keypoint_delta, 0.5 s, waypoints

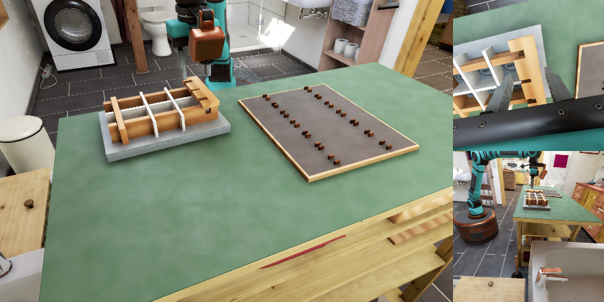R -76 279 673, 0 100 0, 91 1 41, 52. Base. Camera 1253, 0 62 79, 100 0 0

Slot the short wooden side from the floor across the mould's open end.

R504494499512499505480501491 B500500500
